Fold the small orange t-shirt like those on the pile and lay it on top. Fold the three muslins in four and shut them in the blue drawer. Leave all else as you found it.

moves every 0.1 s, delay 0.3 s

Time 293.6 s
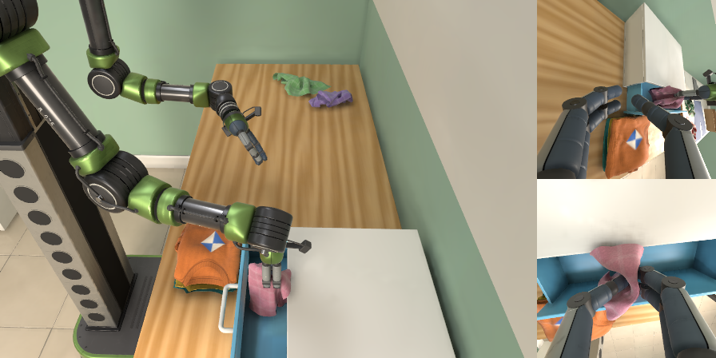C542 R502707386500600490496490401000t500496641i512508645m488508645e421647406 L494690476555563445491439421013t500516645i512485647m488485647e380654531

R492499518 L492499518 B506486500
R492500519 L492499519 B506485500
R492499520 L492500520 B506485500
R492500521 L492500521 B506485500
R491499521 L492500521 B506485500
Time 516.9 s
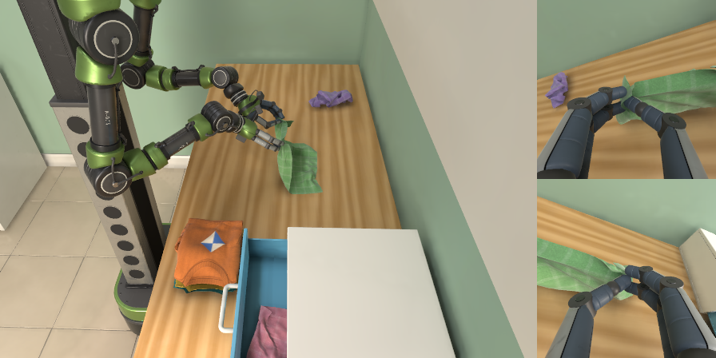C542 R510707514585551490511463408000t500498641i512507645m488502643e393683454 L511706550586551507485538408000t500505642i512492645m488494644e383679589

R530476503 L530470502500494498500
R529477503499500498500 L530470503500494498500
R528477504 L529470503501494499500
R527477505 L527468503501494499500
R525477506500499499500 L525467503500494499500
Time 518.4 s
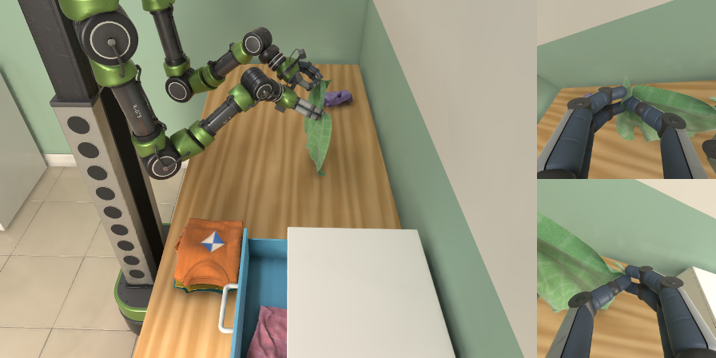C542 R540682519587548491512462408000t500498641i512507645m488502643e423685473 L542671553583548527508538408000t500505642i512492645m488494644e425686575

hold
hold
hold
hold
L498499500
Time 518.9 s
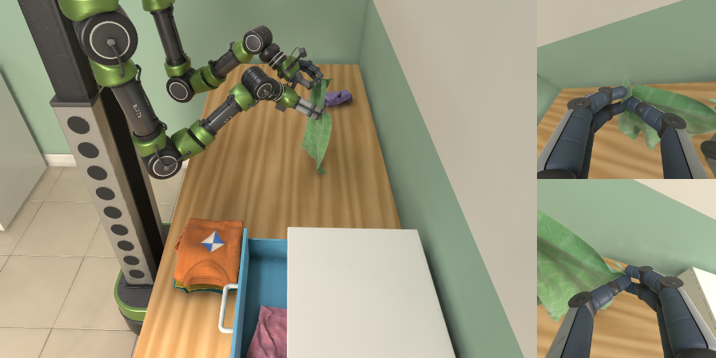C542 R541682520587548491512462408000t500498641i512507645m488502643e424685474 L542670553583548527508538408000t500505642i512492645m488494644e426686575

R498499499
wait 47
L498502500
R499499499 L497505500
R500498497 L494512500
R500498495 L491517499
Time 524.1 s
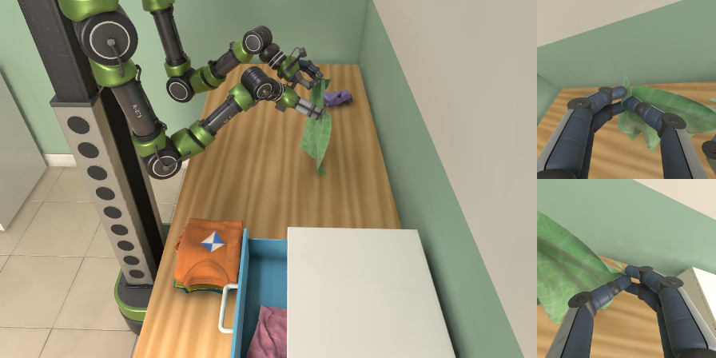C542 R540682519587548491512462408000t500498641i512507645m488502643e424685473 L542670553583548527508538408000t500505642i512492645m488494644e426686575

R499498491 L485519495
R497499488 L480518491
R493501485 L475514487
R489502484 L473511484
R484504484 L472510482
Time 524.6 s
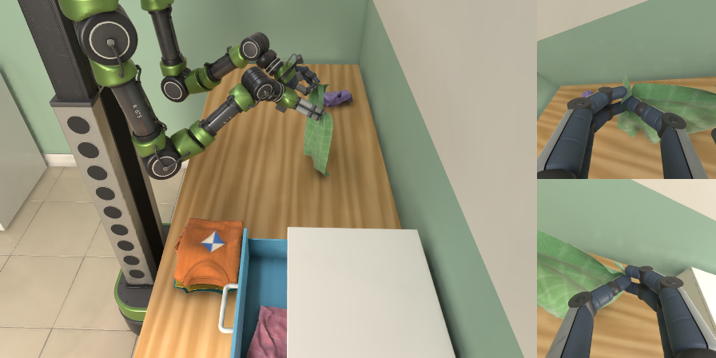C542 R541681518587548491512462408000t500498641i512507645m488502643e424685473 L538676552583548527508538408000t500505642i512492645m488494644e421686577

R481507484 L472511482500501500500
R478509484 L473513484500502500500
R475512485 L474516485500503500500
R473514487 L475517488500504500500
R472516489 L476519491500504500500
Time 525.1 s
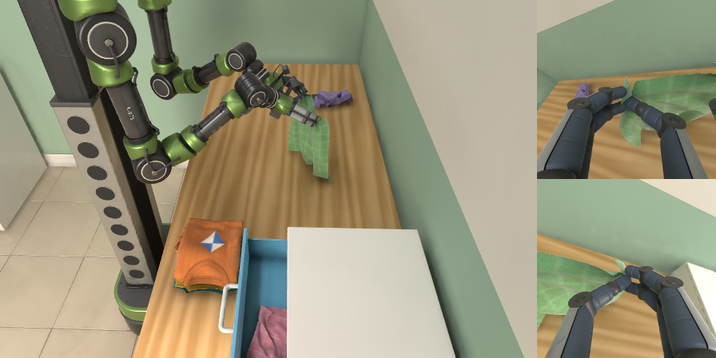C542 R535683511587548492512462408000t500498641i512507645m488502643e417686470 L528681546583548527508538408000t500505642i512492645m488494644e411686581

R471518492 L477520495500505500500
R471518495 L478521497500506500500
R472519497 L479522499500506500500
R472520498 L480522500500505500500
R472521499500500501500 L480522500500505501500
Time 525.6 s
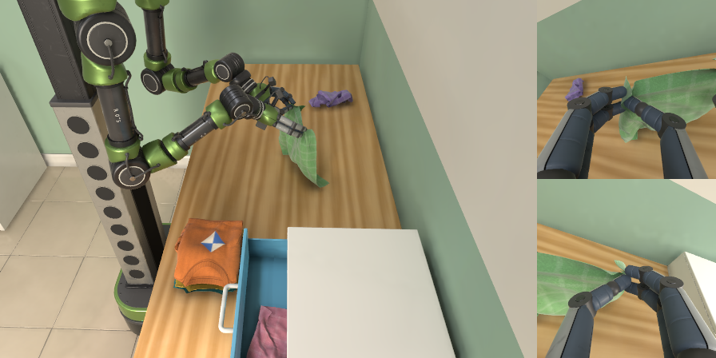C542 R524690506587548491512462408000t500498641i512507645m488502643e404686464 L518689542585548522503538408000t500505642i512492645m488494644e402685587

R472521499 L480522501500505501500
R473521500 L480523502500506501500
R474521501500500501500 L480523502499506501500
R474521501500500502500 L480522502499505501500
R474522501 L480522502500505502500
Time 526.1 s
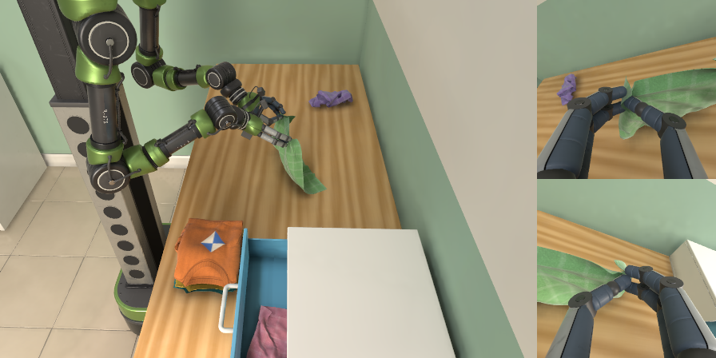C542 R513698506587549491512462408000t500498641i512506645m488502643e392683458 L510698541586549516495538408000t500505642i512492645m488494644e392682593

R474523501500500502500 L480522501500505502500
R475523501 L481522501500505502500
R477521500501500502500 L482520501500505501500
R479518500 L484519501500504501500
R484514500 L488515501500503501500
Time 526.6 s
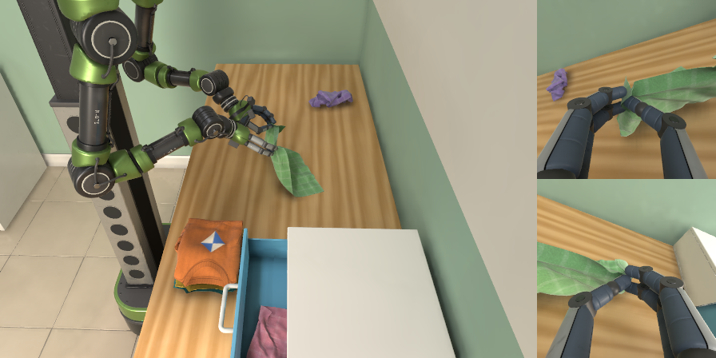C542 R502708506586550491513462408000t500498641i512506645m488502643e384680451 L502708542586551509487538408000t500505642i512492645m488494644e384678599

R489510501500499501500 L492510500500502501500
R494505500 L496505500
hold
hold
R500500500
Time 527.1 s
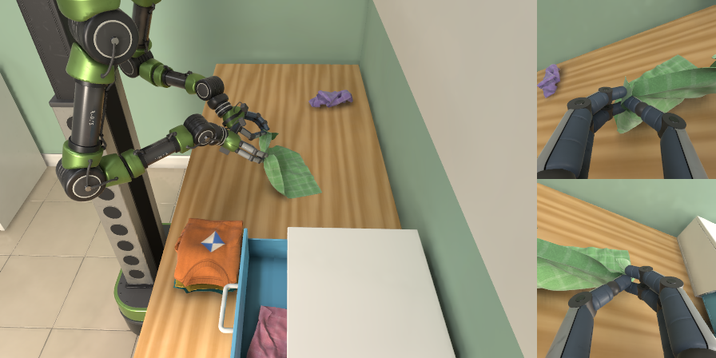C542 R495714506585552492514463408000t500498641i512506645m488502643e380677445 L496714542585552505482537409000t500505642i512492645m488494644e379675602

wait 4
R500500500
L500500500
hold
R500500501
hold
hold
R500500500
hold
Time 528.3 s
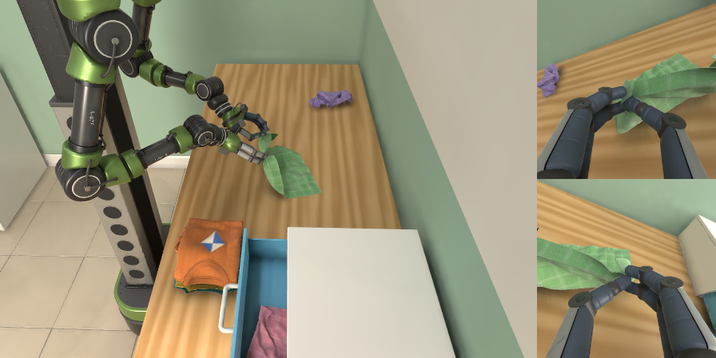C542 R495715506585552492514463408000t500498641i512506645m488502643e380677444 L496715542585552505482537409000t500505642i512492645m488494644e379675602

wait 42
R502497500 L503498500
R506494500500501499500 L507495500500500499500
R512489500 L514489501500501498500
R518485500500502499500 L520484501500501497500
R524479501 L527479501500501496500
R528476501500502499500 L532476501500501495500
R530473502500502498500 L534474501500501494500
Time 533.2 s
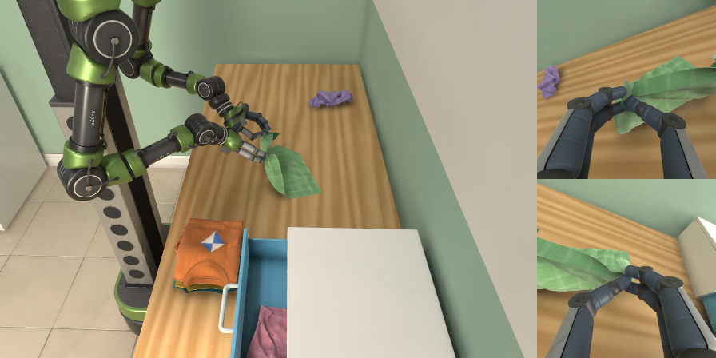C542 R496713506585552492514463408000t500498641i512506645m488502643e381678446 L498713542586551504482538409000t500505642i512492645m488494644e380676600

R530473502 L535473502500500494500
R530472502500503498500 L535473502500500494500
R529472503499504499500 L535473502500500494500
R528472504499505499500 L534473502500501493500
R528472504500505499500 L534472502500501493500
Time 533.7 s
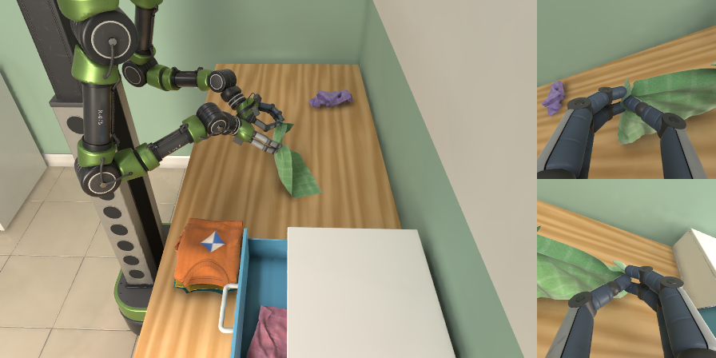C542 R508704507586550490511463408000t500498641i512506645m488502643e388682454 L511704543589545503483539409000t500505642i512492645m488494644e386680592

R527472504500506499500 L534472503500501493500
R527472504500506499500 L534472503500501493500
R526472504500506499500 L534473503500501493500
R525472504500505499500 L534473502499501493500
R524472504500506499500 L534473501499502493500
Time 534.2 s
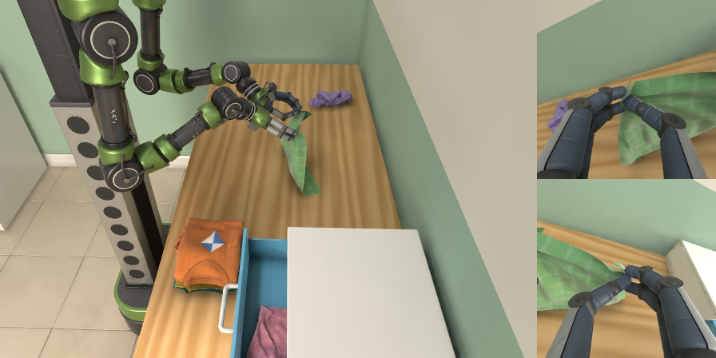C542 R520692508586549484504462408000t500498641i512506645m488502643e401685462 L526692543593537502486540409000t500505641i512492645m488494644e397684585

R524472504500506499500 L534472501500503494500
R523472505500507500500 L534473501500504494500
R522472504500507500500 L534473500500504494500
R520474504500506500500 L532475500499504495500
R517477503500505500500 L528477499499503495500
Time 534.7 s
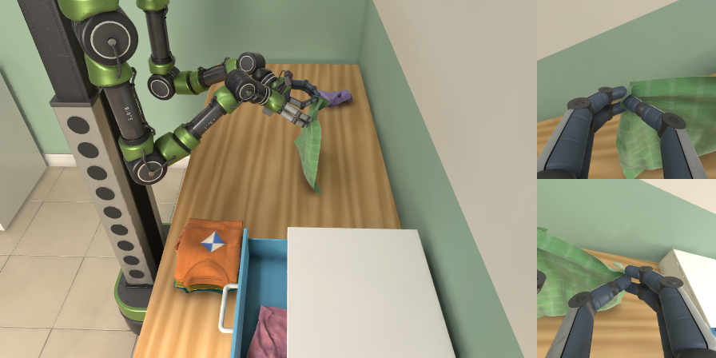C542 R531681510585548477496462408000t500498641i512506645m488502643e416686469 L541681544596528500488540409000t500505641i512492645m488494644e410686580

R513483502500504500500 L520482499500502496500
R508488502500503500500 L513488499
R504493501 L506493499500501499500
L502496500
hold
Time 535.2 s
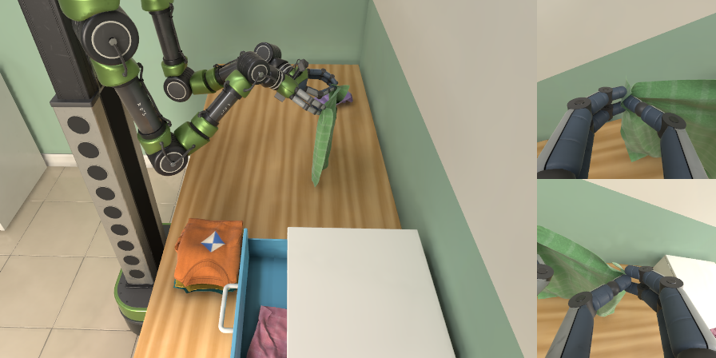C542 R540671511582548470488462408000t500498641i512506645m488502643e428684477 L554671544598521495486541410000t500505641i512492645m488494644e423686577

hold
hold
hold
hold
R498499499 L498499499
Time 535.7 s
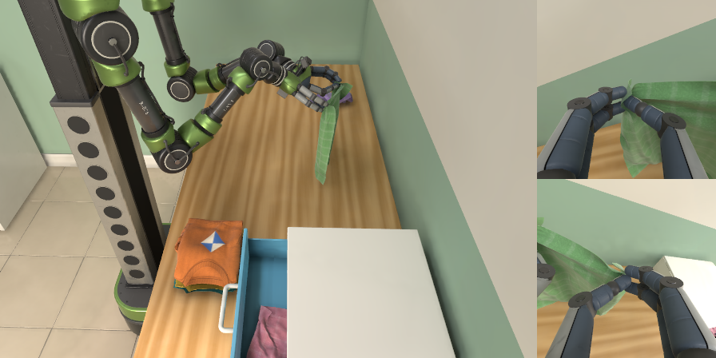C542 R541669511582548468487462408000t500498641i512506645m488502643e430684478 L556670544598520494486541410000t500505641i512492645m488494644e426686576

hold
hold
hold
hold
hold
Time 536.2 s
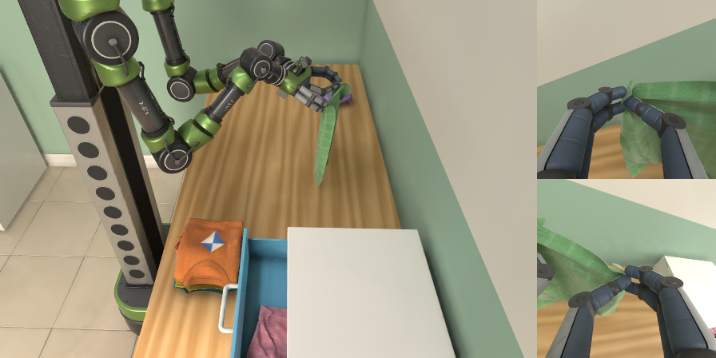C542 R541669511582548468487462408000t500498641i512506645m488502643e430684478 L556670544598520494486541410000t500505641i512492645m488494644e425686576

hold
R498499500
hold
hold
hold
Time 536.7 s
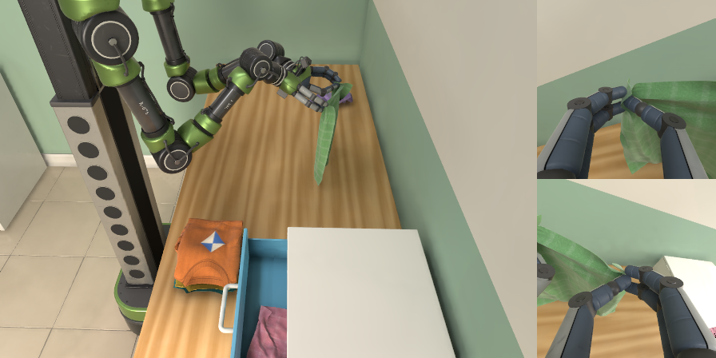C542 R541669511582548468487462408000t500498641i512506645m488502643e430684478 L556670544598520494486541410000t500505641i512492645m488494644e425686576

hold
hold
hold
hold
hold
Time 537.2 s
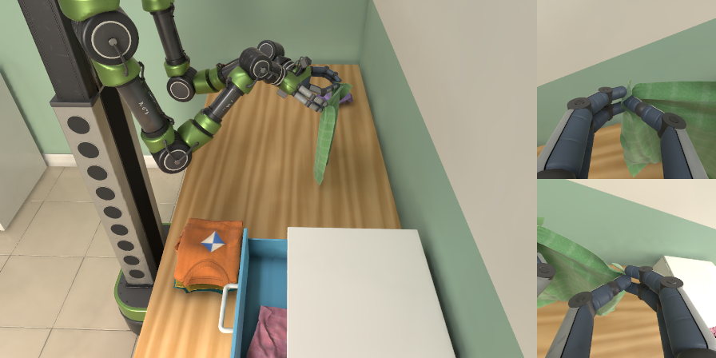C542 R541669511582548468487462408000t500498641i512506645m488502643e430684478 L556670544598520494486541410000t500505641i512492645m488494644e425686576

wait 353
R500499500 L500499500
R503499500 L503499500
R507499500 L507499500
R515500500 L514500500
R522500500 L522500501
R528500501 L528500501
R530501501 L530500501
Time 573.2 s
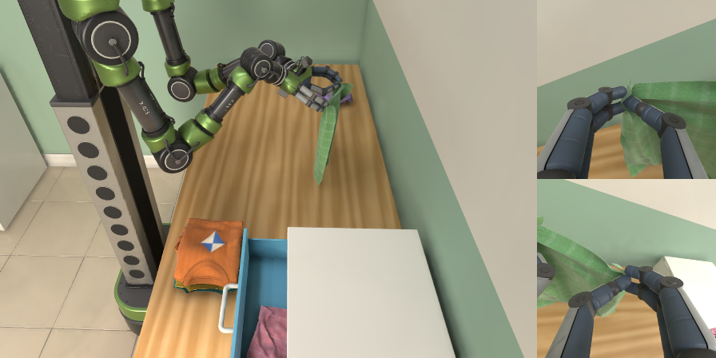C542 R542669511582548468487462409000t500498641i512506645m488502643e431684478 L557669544598520494486541410000t500505641i512492645m488494644e426686576

R531501502 L531501502
R530503502 L530502502
R529506503 L529504503
R526509503 L526506503
R520509502 L520505502
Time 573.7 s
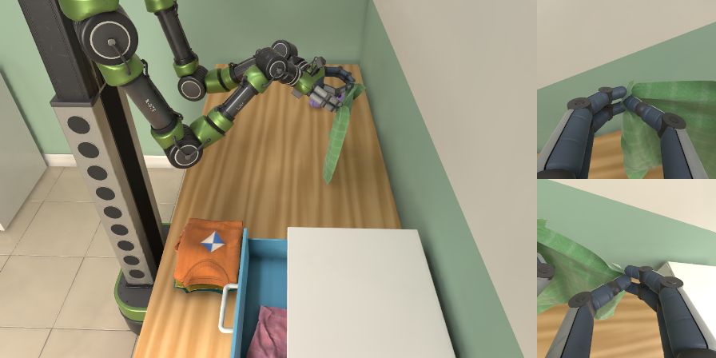C542 R552670512582548468487462409000t500498641i512506645m488502643e439681481 L567670544598520494486541410000t500505641i512492645m488494644e436684575

R513507501500500499500 L514504501
R506506501 L506503501
R501505501 L501503501
R496508501 L496505501
R493511502 L493508502
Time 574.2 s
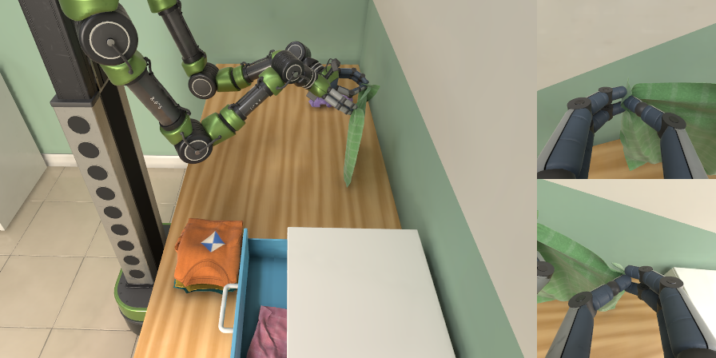C542 R564673513582548468487462409000t500498641i512506645m488502643e445679483 L579672545598520494486541410000t500505641i512492645m488494644e445682574

R489514504 L489510504
R485514506 L485510506
R482512508 L481510507
R479510508 L479508508
R478508509 L478507509
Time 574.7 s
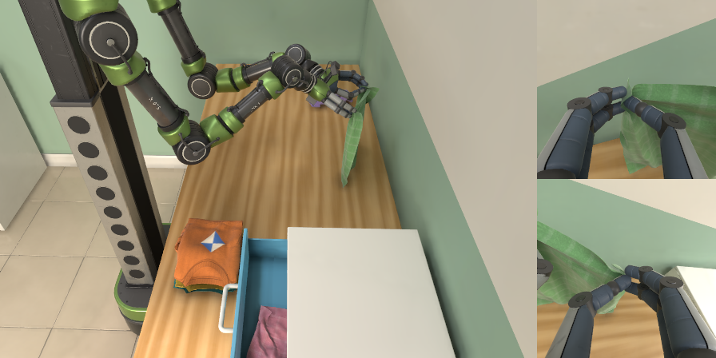C542 R563677513582548468487462409000t500498641i512506645m488502643e443680482 L578675546598520494486541410000t500505641i512492645m488494644e443682575

R478507509 L479506509
R478507509 L479507509
R479507508 L479507508
R480506507 L480506508
R482505507 L482505507
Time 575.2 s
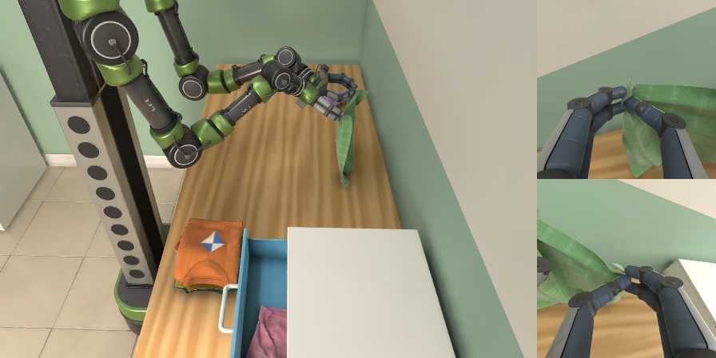C542 R555682517582548468487462409000t500498641i512506645m488502643e437682481 L570679550598520494486541410000t500505641i512492645m488494644e435684576

R486503505 L486503505
R490502504 L490502503
R494501502 L494501502
hold
hold
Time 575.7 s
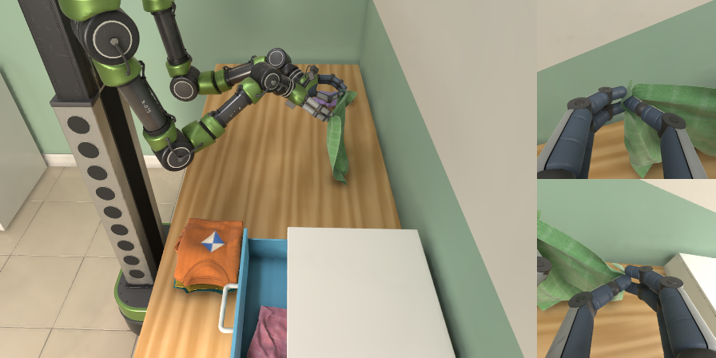C542 R547684520582548468487462409000t500498641i512506645m488502643e431684480 L562682553598520494486541410000t500505641i512492645m488494644e427686577

hold
hold
hold
L499499499
hold
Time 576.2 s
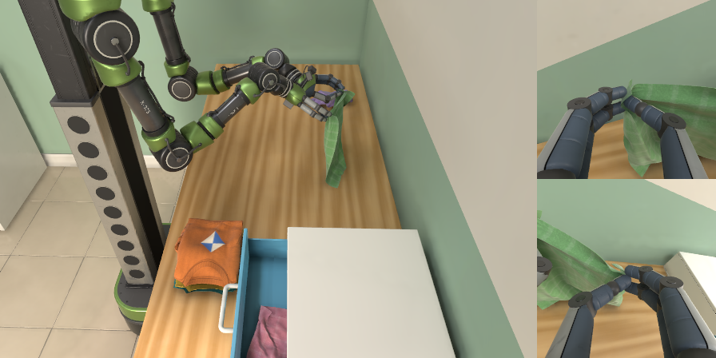C542 R546685521582548468487462409000t500498641i512506645m488502643e430684479 L561682554598520494486541410000t500505641i512492645m488494644e425686578

hold
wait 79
R500495499 L499495499
R502490498500500499500 L500490498
R505479496499499498500 L502481497500499499500
R507469494499498497500 L504472495
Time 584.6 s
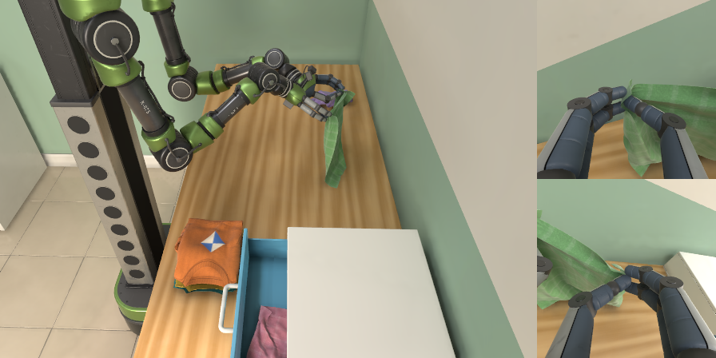C542 R546685521582548468487462409000t500498641i512506645m488502643e430684479 L561682553598520494486541410000t500505641i512492645m488494644e425686577

R509459493499498496500 L505463494500498500500
R510452492499498495500 L505456493500497500500
R510448493499498495500 L505451494
R509446493499499495500 L505449494
R508445494499499496500 L504448495500499500500
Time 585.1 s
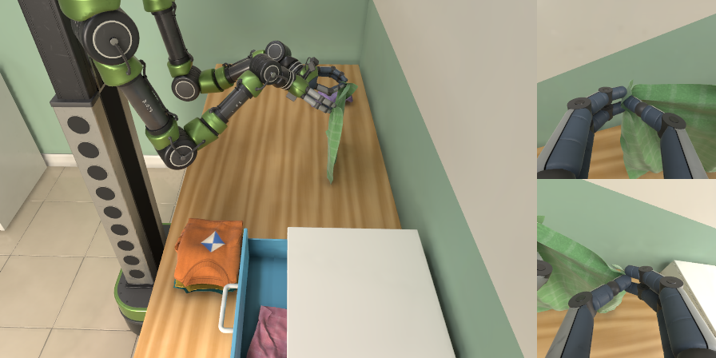C542 R549674519584544469487461409000t500498641i512506645m488502643e434683481 L563672552598520495487541410000t500505641i512492645m488494644e429685577

R507445494499499496500 L504448495
R506445495499499496500 L503447496500499500500
R505446495499499497500 L503446496
R504449496499499497500 L503450496500499500500
R503454497499500497500 L502455497
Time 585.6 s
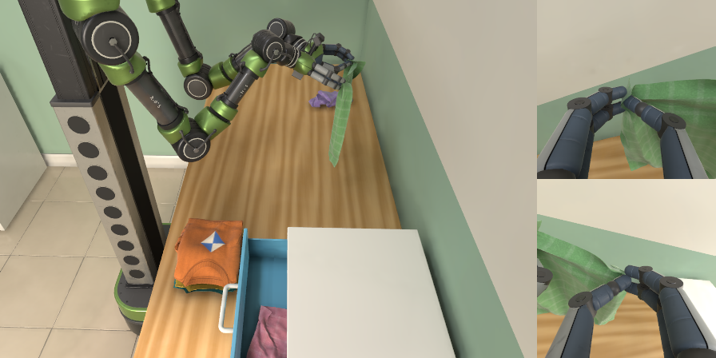C542 R553652517587539471487461409000t500498641i512506645m488502643e443679485 L565651550598520497489541409000t500505641i512492645m488494644e440683575

R501465498 L501466498
R500475498499500498500 L500475498
L499486499
hold
hold
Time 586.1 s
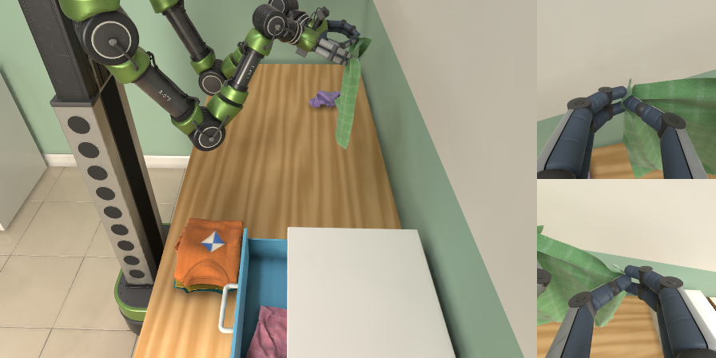C542 R555633515589535471486460409000t500498641i512506645m488502643e454674490 L566633549598520498490541409000t500505641i512492645m488494644e454678573

hold
R499499500
hold
hold
R498516500 L499516499
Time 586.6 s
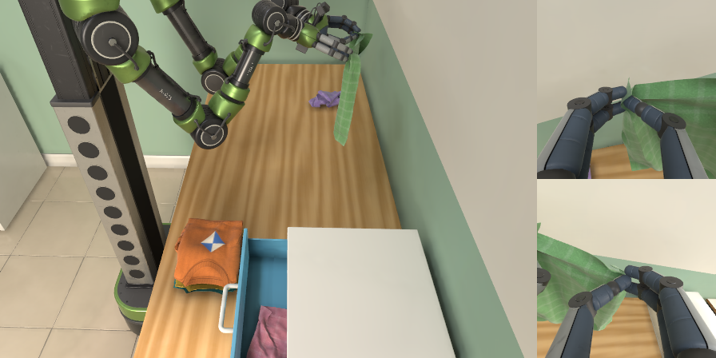C542 R555631515589534471486460410000t500498641i512506645m488502643e456672491 L566631549598520498490541409000t500505641i512492645m488494644e457677573

R498540500 L499540499
R499593500 L499593499
R499634499 L498633499
R498576498 L497576500
R497466498 L497466500
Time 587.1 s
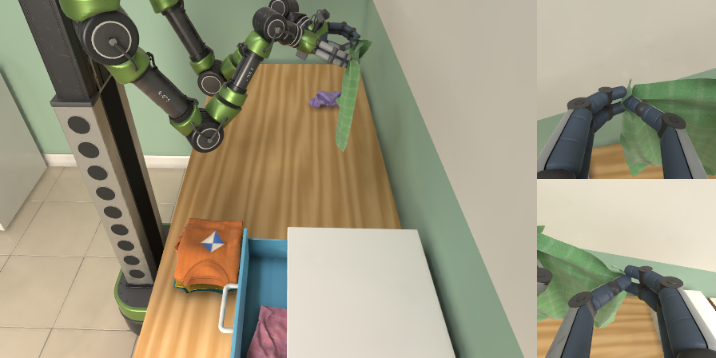C542 R555639516589534471486460410000t500498641i512506645m488502643e453674489 L567639549598520498490541409000t500505641i512492645m488494644e453679573

R498396499 L498396500
R498400500 L499400501
R498438499 L498439502
R498469499 L497469501500499500500
R497486499
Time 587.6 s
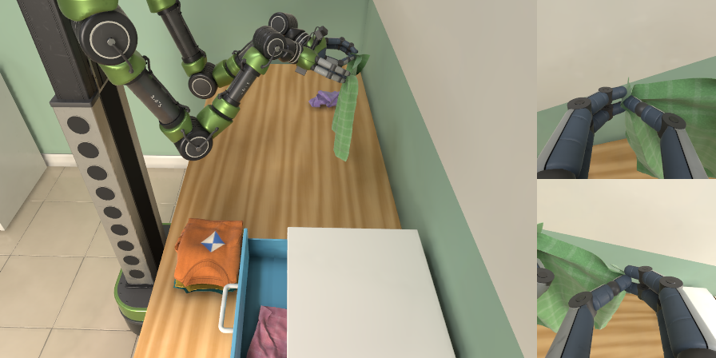C542 R555643515590533471486460410000t500498641i512506645m488502643e445678485 L567643548598519498490541409000t500504641i512492645m488494644e445681574

hold
hold
hold
hold
hold
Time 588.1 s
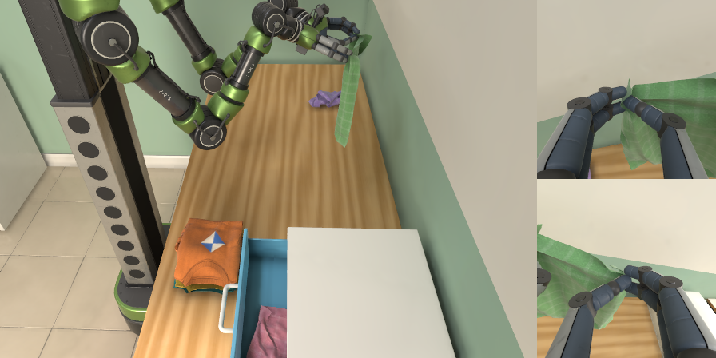C542 R555632515589534471486460410000t500498640i512506645m488502643e455673490 L566632549598520499491541409000t500504641i512492645m488494644e455678573

L499499499
hold
hold
hold
hold
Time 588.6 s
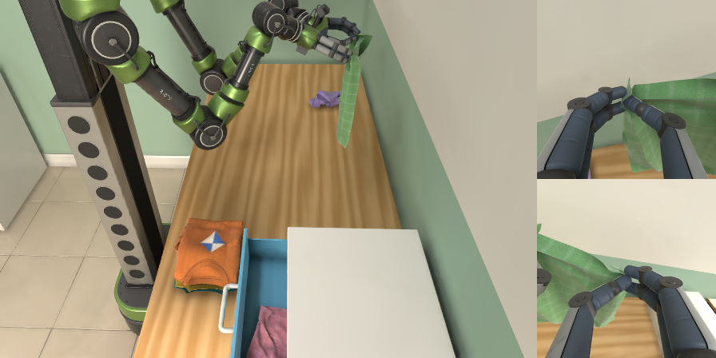C542 R555632515589534471486460410000t500498640i512506645m488502643e455673490 L566632549598520499491541409000t500504641i512492645m488494644e455678573

hold
hold
hold
hold
hold
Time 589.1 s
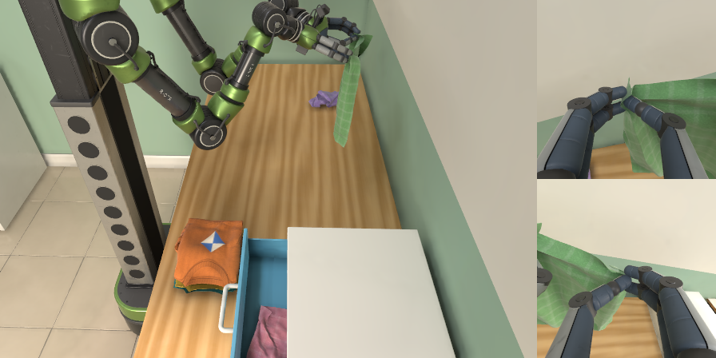C542 R555632515589534471486460410000t500498640i512506645m488502643e455673490 L566632549598520499491541409000t500504641i512492645m488494644e455678573

hold
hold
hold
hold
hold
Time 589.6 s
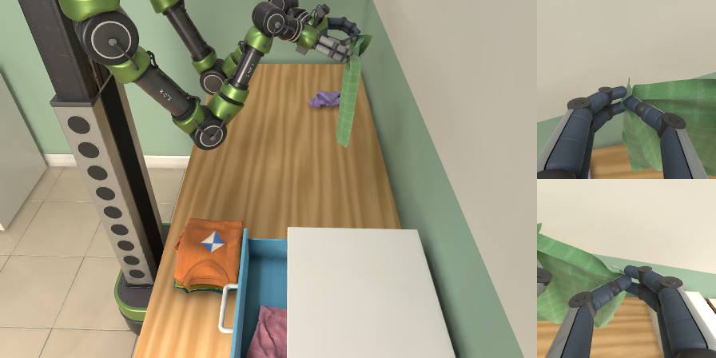C542 R555632515589534471486460410000t500498640i512506645m488502643e455673490 L566632549598520499491541409000t500504641i512492645m488494644e455678573

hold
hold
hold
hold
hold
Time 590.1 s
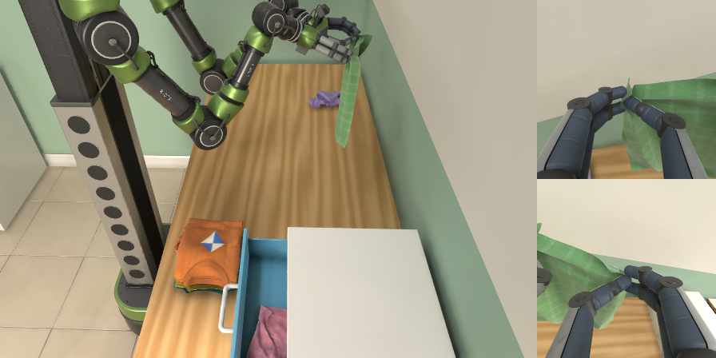C542 R555632515589534471486460410000t500498640i512506645m488502643e455673490 L566632549598520499491541409000t500504641i512492645m488494644e455678573

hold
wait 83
R486514498500498500500 L483514500500499500500
R470531497500497500500 L464530500500498500500
R447548498500496500500 L439548500500496500500
R436556499500496500500 L426556501500496500500
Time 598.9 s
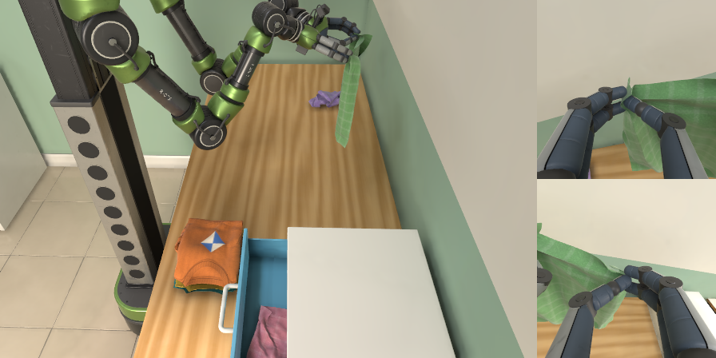C542 R555632515589534471486460410000t500498640i512506645m488502643e455673490 L566632549598520499491541409000t500505641i512492645m488494644e455678573

R457558498500496500500 L446558501501496500500
R494557498500496500500 L484556501501496499500
R541554497 L534553499
R573551497 L569551498500498500500
R582541497 L581542498
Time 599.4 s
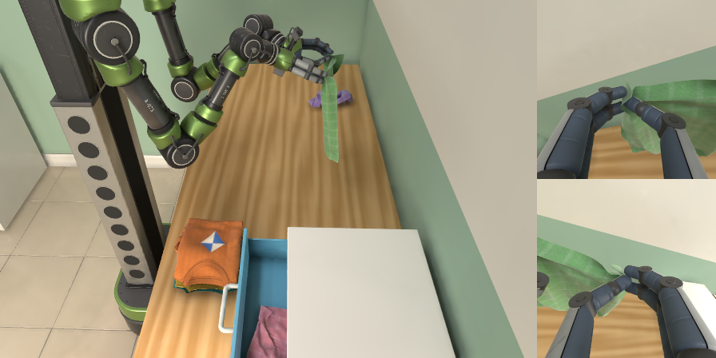C542 R537650515591534475490460409000t500498640i512506645m488502643e432683480 L545650549598520503495541409000t500505641i512492645m488494644e426686576

R566535497 L566536498
R504541499 L503541500
R439552501m500490496 L438552501500501500500
R405561502501499500500 L404562502500502503500
R404562500501498502500m500490495 L404561502500502505500
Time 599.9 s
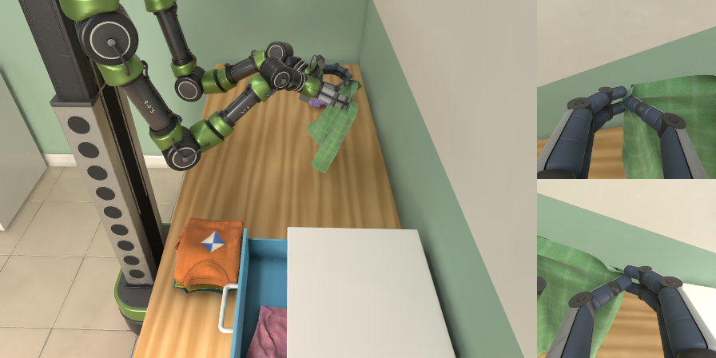C542 R562670514591535477492459409000t500498640i512505645m488503643e438682479 L568671549598520506498541409000t500504641i512492645m488494644e434684575

R419556499501497504500t500512494i500486493 L418554502500502507500
R432547498501496505500 L429546501500502508500
R441536498501495505500 L436536501500501509500
R446528498501495505500m500490495 L440528501500501509500
R450524498500495505500 L444524501500501509500
